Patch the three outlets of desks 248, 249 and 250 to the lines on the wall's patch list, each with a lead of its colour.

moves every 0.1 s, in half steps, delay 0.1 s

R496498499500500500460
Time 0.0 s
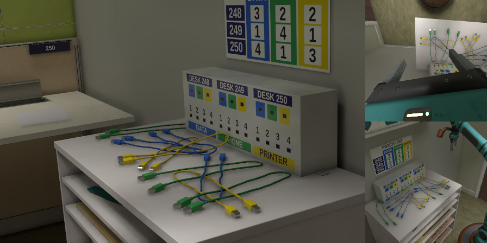C514 R505505501500600500429500570109

R501510502501506497460
R506528504504514494460
R512550509509530488460
R516568509513550483460
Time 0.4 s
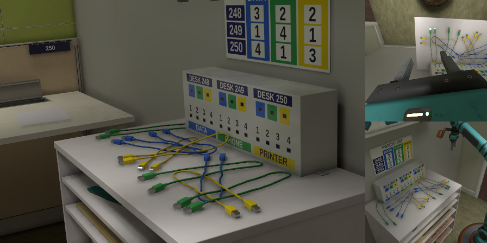C514 R506510501503600502435500576038

R519582510516566475478
R523592511517578470500
R523600511515582465500
R526608512512584462500
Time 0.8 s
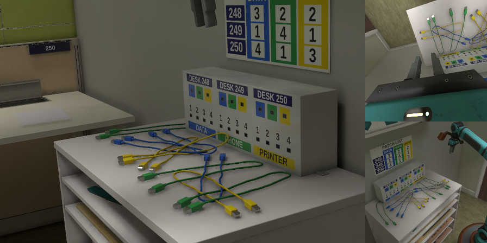C514 R510523503519598506469501595027

R526618514507584461500
R527624516505584460500
R527628516500584460500
R527630516497584461500
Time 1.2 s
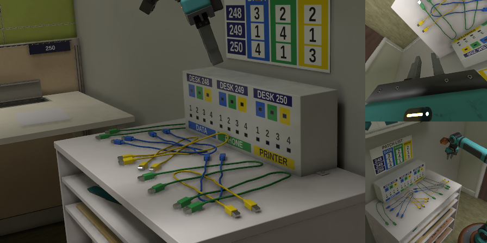C514 R514540505536593497507501600027

R527630516490584461500
R528630518486584462500
R525628516483582464500
R523626515480582467500
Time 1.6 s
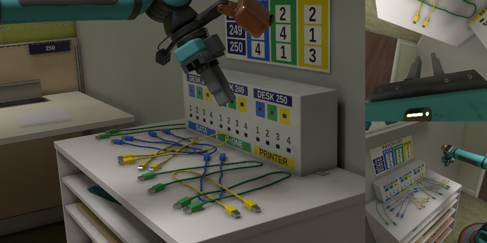C514 R518559507546585473549501587027

R522624513476582470500
R521624512473582473500
R522624507475572477500
R520622503479556484500
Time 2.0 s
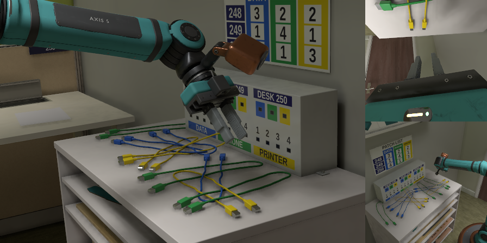C514 R522581509539572442582501557027

R516608498486536490500
R512588493
R508558493
hold
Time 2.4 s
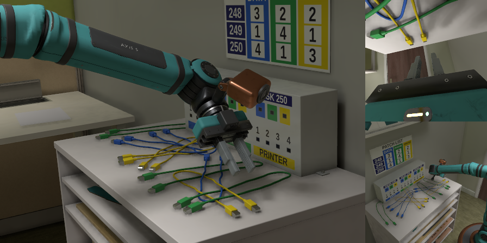C514 R524594508534568435588500547027

R499514498
hold
hold
hold
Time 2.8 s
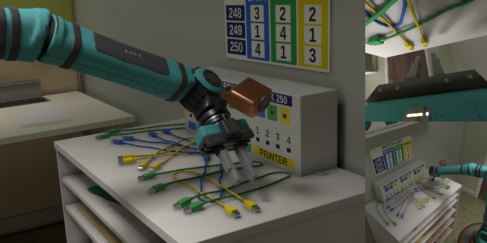C514 R524595508534568435588501547027

hold
hold
hold
R497496499
R497494499
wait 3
R497498499
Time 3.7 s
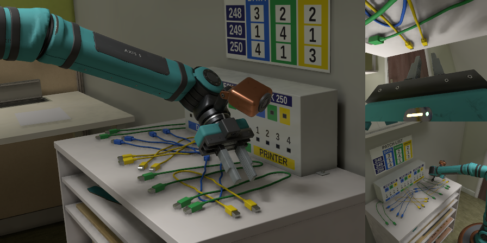C514 R524595508534568435588501547027

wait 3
R501514496
R502530493499502498500
R505546490
R505554490
R505548490
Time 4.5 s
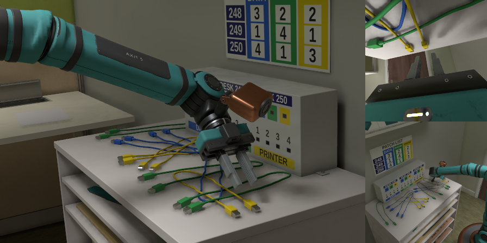C514 R525601507534567434589500546027

R503538490
R502524493
R501514496
hold
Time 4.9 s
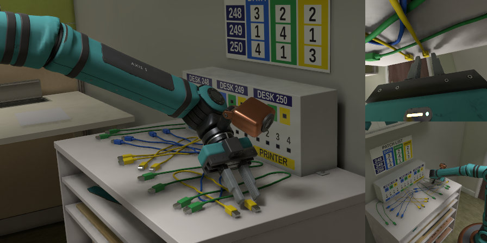C514 R526606506534567434589500546027

hold
hold
R497498499500500500474
hold
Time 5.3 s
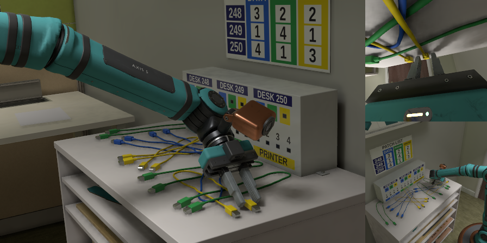C514 R526606506534567434589500546025

hold
hold
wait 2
R496474506
R494446513500498500500
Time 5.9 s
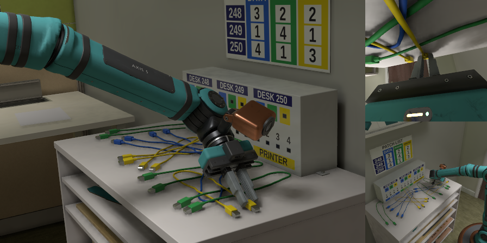C514 R526606506534567434589500546014

R494406530499488498500
R495378544499472498500
R496370561497450497500
R500378570496430495500
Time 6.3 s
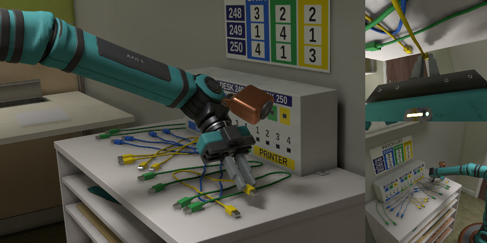C514 R525594510539567437585500552014

R503398580496416495500
R506416587495410493500
R506436593497406492500
R508454599499404492500
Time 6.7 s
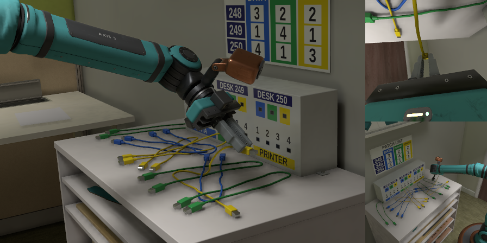C514 R526579522562565456558501582014

R509476603499404492500
R512494604500404494500
R516514603502404493500
R518530598502406493500
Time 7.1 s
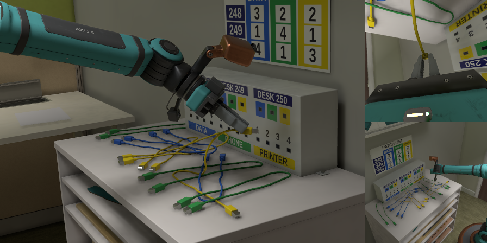C514 R528575537578562489513501599014

R520540584504418492500
R521542569504434494500
R522544556504446494500
R525546551503454497500
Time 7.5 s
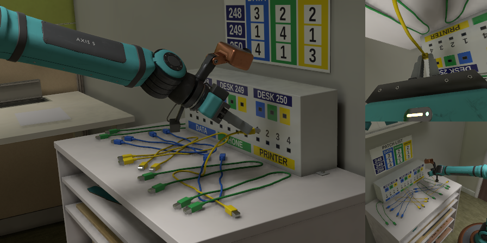C514 R531581550577560522472501596014

R536556553503464497500
R547562553503474497500
R551558547
R545546537
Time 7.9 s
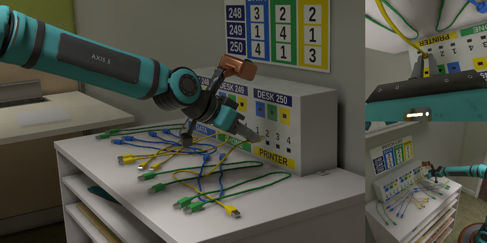C514 R538591558572559538454500589014

R529526521
hold
R504502505
hold
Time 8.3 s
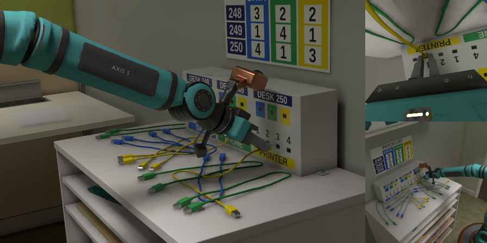C514 R542594561572558539453500588014

hold
hold
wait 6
R500498500
R504498501498500501500
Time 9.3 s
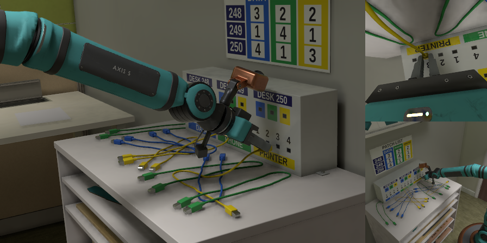C514 R542594561572558539453500588014

R510498503
R512498504
R513498506
R511498507
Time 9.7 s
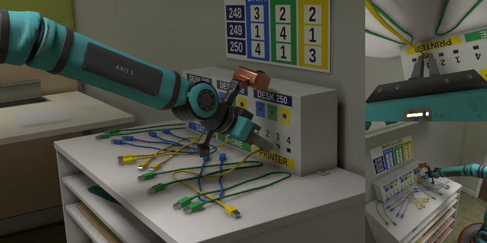C514 R543595562571559538453500588014

R508498505
hold
hold
hold
R508496504
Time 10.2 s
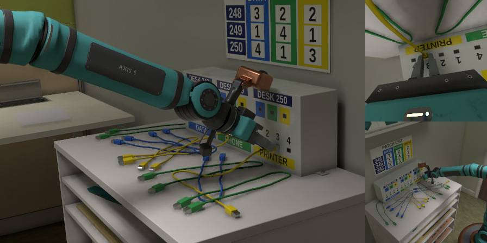C514 R544595563571559538453500588014

R512498504501500497500
R515498507
R518498508503500497500
R515498507
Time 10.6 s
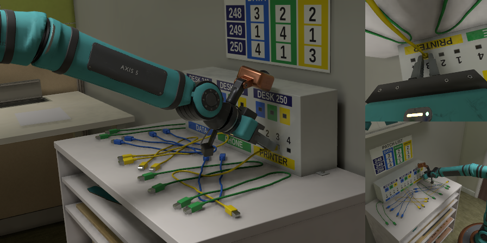C514 R545595563571559538453500588014

R518498508503500497500
hold
R515498507502500495500
R515498507
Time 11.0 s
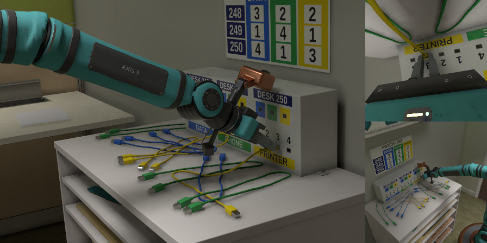C514 R546595564572558538453500588014

hold
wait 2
R502498499501500497500
R497498497
R494496496502500499500
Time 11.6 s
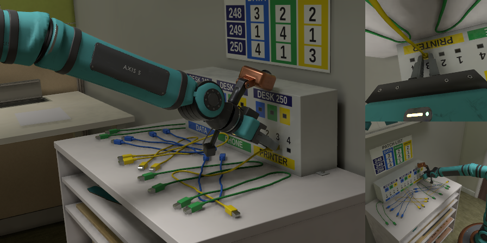C514 R546595564572558538453500588014

hold
hold
hold
R495496498
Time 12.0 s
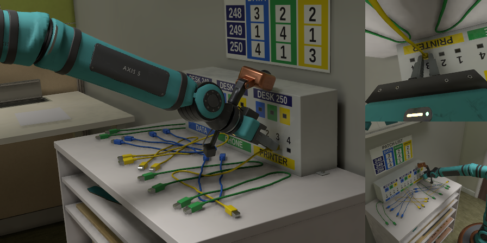C514 R546595564572558539453500588014

hold
hold
R497496499500500500500
hold
hold
hold
R497496499
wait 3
R497498499500500500512
hold
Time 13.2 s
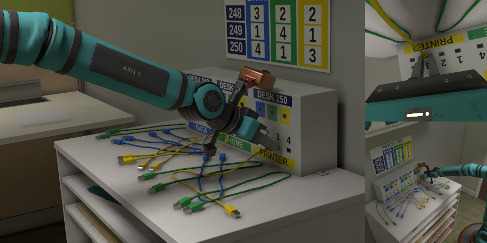C514 R546595564572558539453500588018

hold
hold
hold
R489486493
R475466484
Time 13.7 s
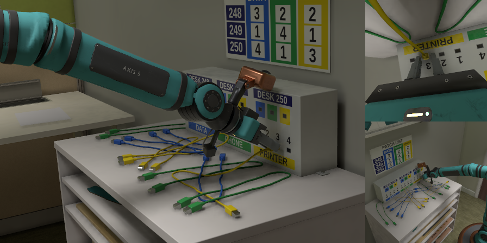C514 R546595564572558539453500588026

R454446468498506501500
R437430448497518503500
R429430434496530506500
R435442426497546510500
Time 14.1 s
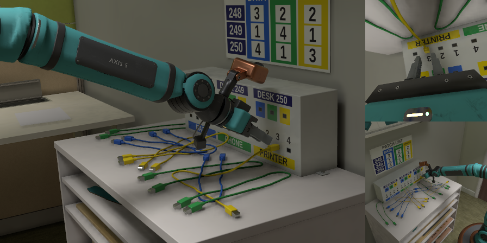C514 R539587558573559534458500591026

R444458422495558510500
R451474418496570512500
R453484411497580514500
R453492400499586515500
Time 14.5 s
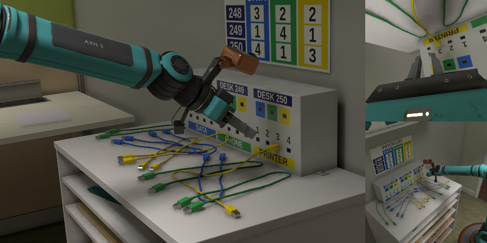C514 R531582546576565509488500599026

R451500394500590517500
R452508390502592516500
R452516390504592518500
R452522392506592517500
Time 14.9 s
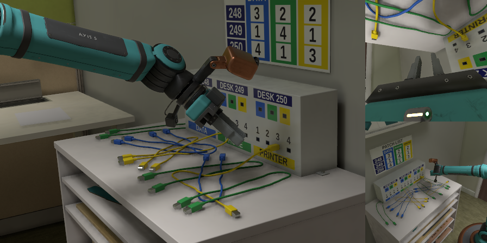C514 R523583528565572474539499592026

R455526393509592518500
R457532399508590516500
R462538405510590516500
R468548412509578514500
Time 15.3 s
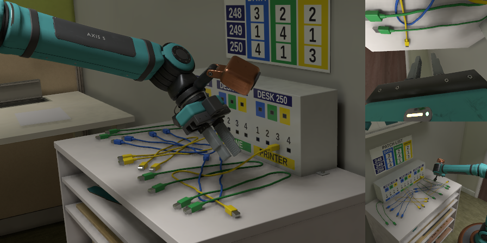C514 R518587515545577455572499569026

R473558418508564510500
R482564432506544506500
R489562451
R496546472
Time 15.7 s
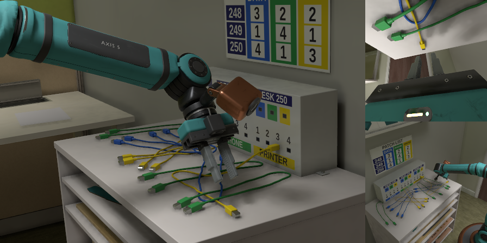C514 R515597504527581448589499546026

hold
hold
hold
hold
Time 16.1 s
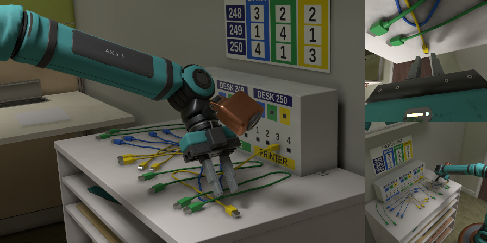C514 R515600503527581448589500545026

R497498499
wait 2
R501514496
R503530490498502501500
R506540487
R506540487497504499500
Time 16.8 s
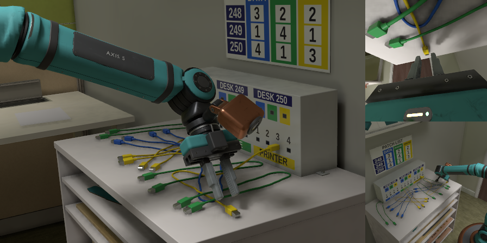C514 R515604501526581447590500544026

R505530490
R502518493
hold
hold
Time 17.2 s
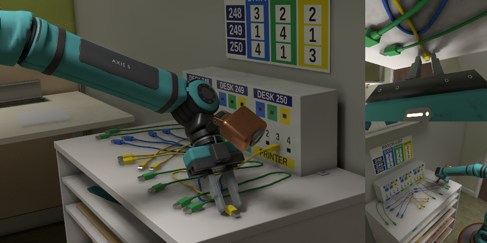C514 R516607500526580446590500543026

hold
R498498501500500500475
hold
hold
hold
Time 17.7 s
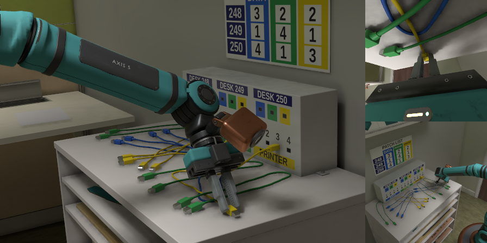C514 R516607500526580446590500543014

R497498499
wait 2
R498474505
R497448514500498500500
R501412532500484500500
R504388547498468501500
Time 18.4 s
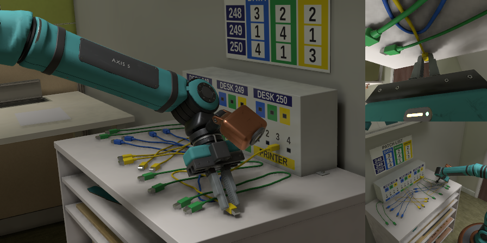C514 R516603501526580446590500544014

R512384562497446499500
R519392570497428497500
R525408576499416496500
R530420583499410496500
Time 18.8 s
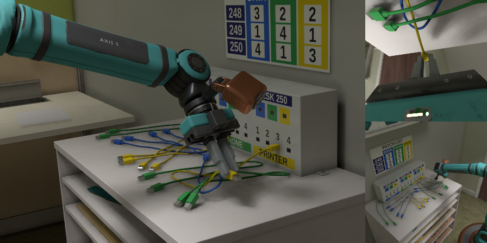C514 R518586512542579456572501570014

R532430588501408496500
R536438593501408496500
R537446597501408496500
R540452598501408496500
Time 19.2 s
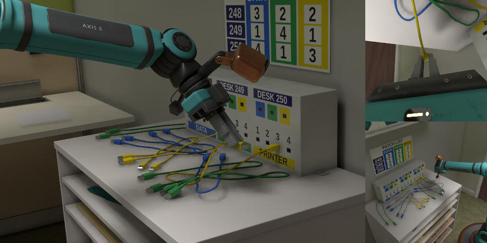C514 R524576525558579479532501595014

R542462598502406495500
R545468596502406495500
R550476592502408495500
R556486590502412495500
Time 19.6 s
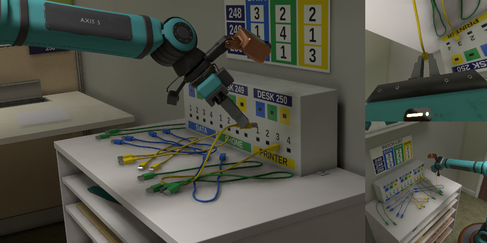C514 R529572538562578505491501600014

R565498587503430497500
R572510580503450497500
R568520565504470499500
R556522548
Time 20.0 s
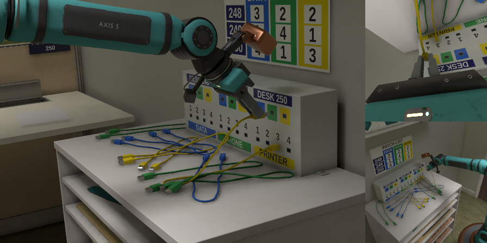C514 R539572550558577527457501590014

R535516526
hold
R506502504
hold
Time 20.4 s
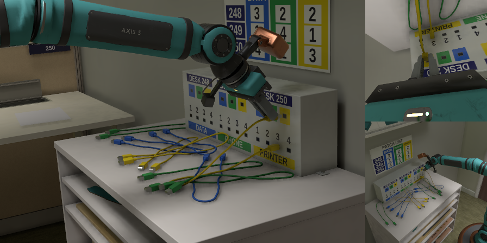C514 R545575555557577530453500588014

hold
hold
hold
R503496501
R505498502
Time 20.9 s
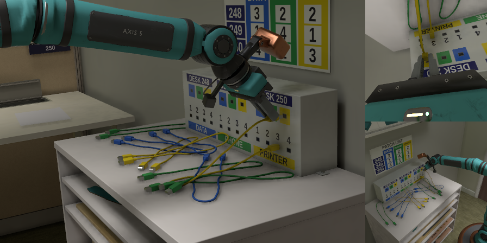C514 R545575555557577531453500588014

R508498505
R511498507
R511496507
R511496507
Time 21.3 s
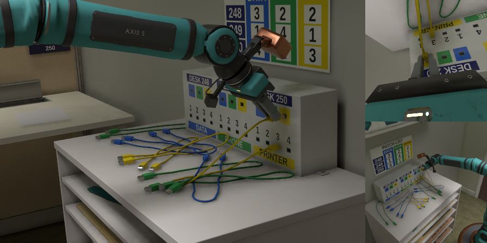C514 R547575556557577530453500588014

hold
hold
R503496501
hold
